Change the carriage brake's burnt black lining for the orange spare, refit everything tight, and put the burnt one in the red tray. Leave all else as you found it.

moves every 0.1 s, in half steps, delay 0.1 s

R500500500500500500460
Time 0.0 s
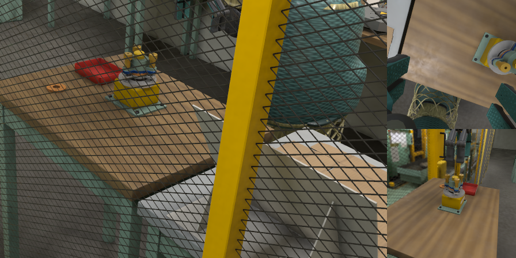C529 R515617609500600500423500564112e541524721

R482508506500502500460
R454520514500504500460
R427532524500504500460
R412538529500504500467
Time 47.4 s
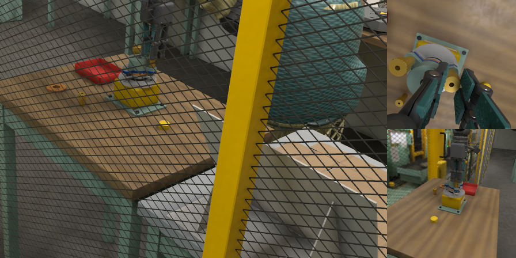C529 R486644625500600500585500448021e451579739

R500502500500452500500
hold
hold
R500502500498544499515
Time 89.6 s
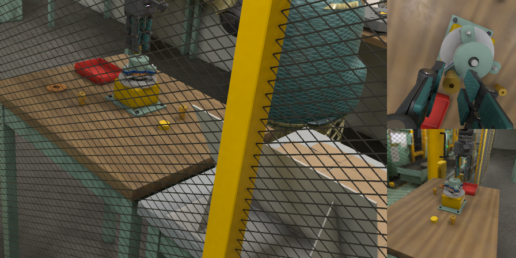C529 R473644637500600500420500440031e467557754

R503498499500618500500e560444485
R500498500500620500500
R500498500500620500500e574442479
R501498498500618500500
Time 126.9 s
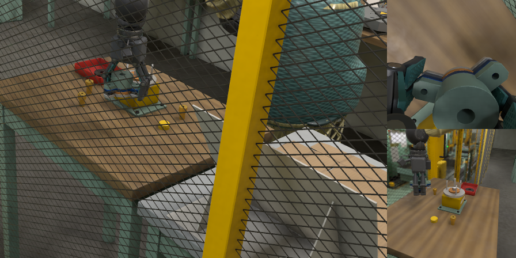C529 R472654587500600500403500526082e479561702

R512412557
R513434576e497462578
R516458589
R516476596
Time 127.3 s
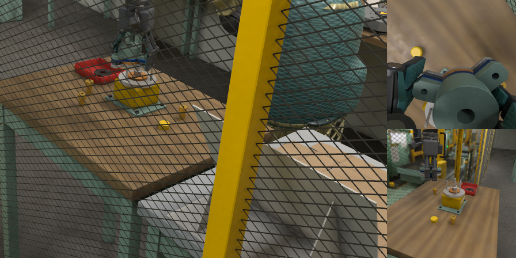C529 R475642602500600500403500526082e479553718

R519484600
R519488596
R515498587e493488577
R512518561
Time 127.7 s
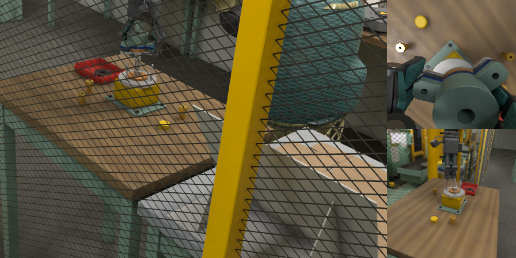C529 R479641622500600499403500526082e478548737

R507534535
R504534512
R502524504
R502508501
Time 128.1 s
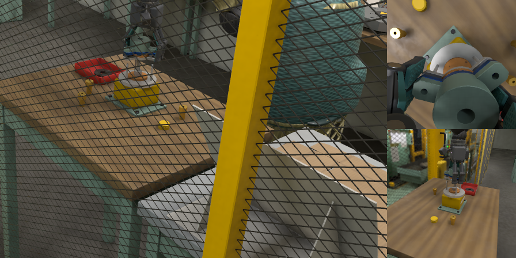C529 R480649626501600500403501525082e476549739

R502496501
hold
hold
hold
hold
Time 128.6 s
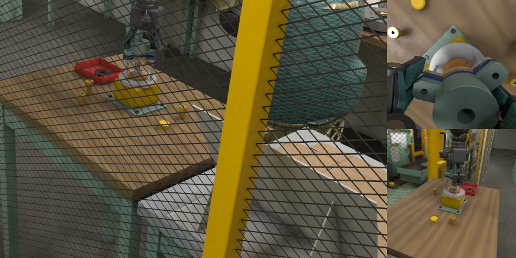C529 R480650626501600500403501525082e476549739

hold
R503490499
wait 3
R502492501
R503496502
R503500502
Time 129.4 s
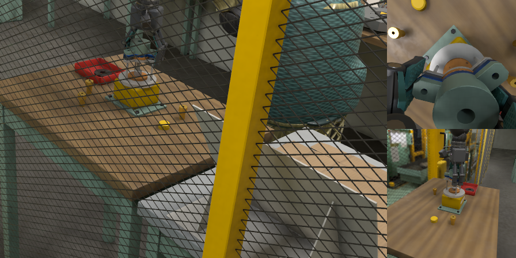C529 R480650626501600500403501525082e477549739

R502502501
R500502500
R502502501
R502502501
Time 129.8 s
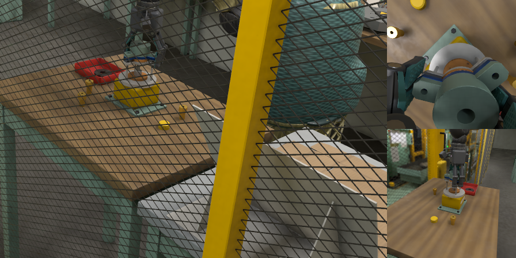C529 R480652626501600500403500525082e476550738

R502502501
R502502501
R502502501
R502502501
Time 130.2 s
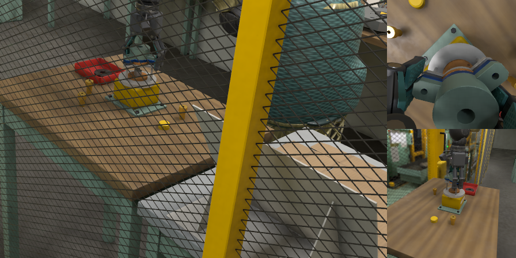C529 R480654627501600500403501525082e476550737

R502502501e495504497
R502502501
R502500501
R503500499
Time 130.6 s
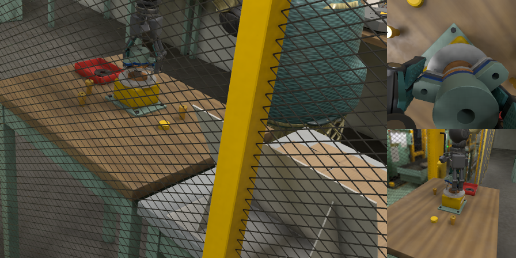C529 R480657627501600500403500525082e475551737

R503502499
R502504501
R502502501
R502502501
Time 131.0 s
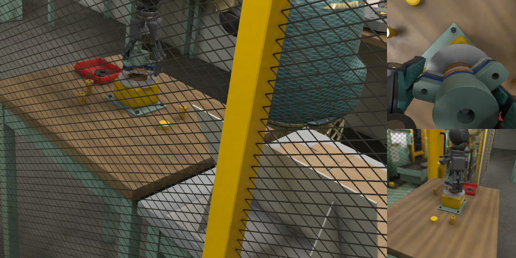C529 R480659627500600500403500525082e474551736

R503502499
R503502499
R502502501
R502504501
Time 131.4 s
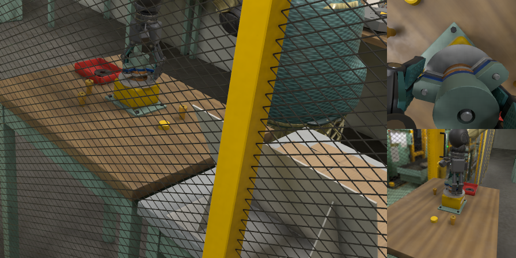C529 R480661626500600500403500525082e475552735

R503506499
R503500499
hold
hold
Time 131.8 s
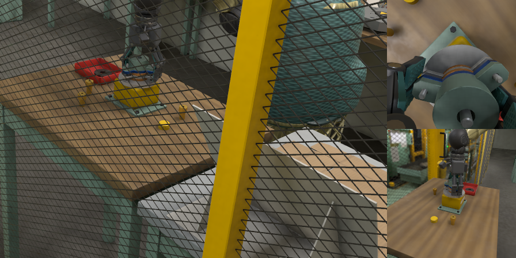C529 R479662627500600500403500525082e474552734

R502492501
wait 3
R503500499500500500514
R503502499500500500512
R503504499
hold
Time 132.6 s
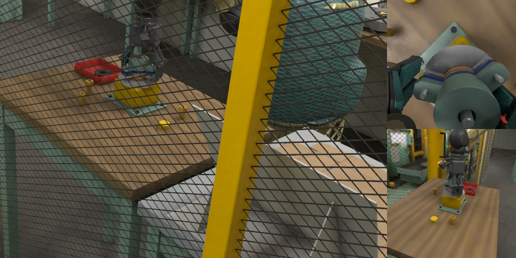C529 R480662626500600500403500525094e474552734

hold
hold
R502490501
R502470501
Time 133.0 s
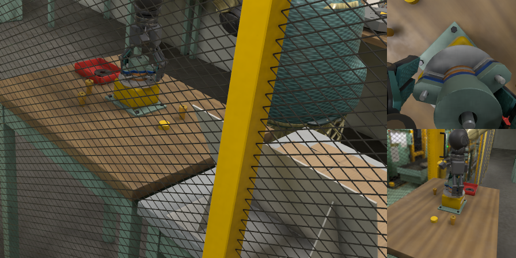C529 R480662627500600500403500525094e474552734

R500446500
R500422500e512484526
R490416497e509488524
R464430490500498500500e500498512
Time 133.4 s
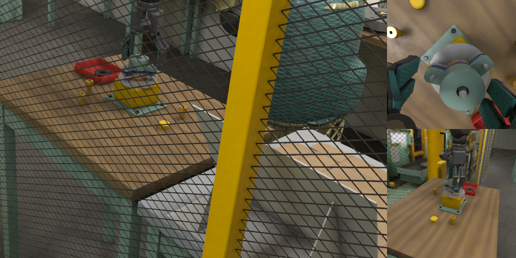C529 R479647626500600500403500525094e477549739

R438456479500496500460e488512497
R413480470502496501460e475524483
R399500469502496501460
R396514467500496500470
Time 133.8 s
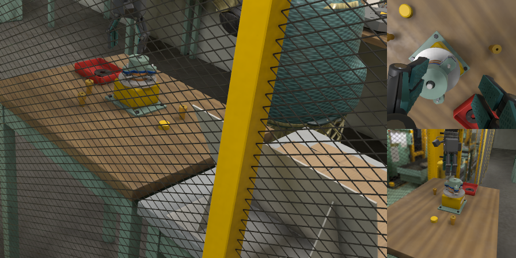C529 R462641621500600500403500522052e472553737

R404534470499496502500
R421562476499496502500e465544465
R437584480499496502500e463548468
R449598483499496502500e466548468
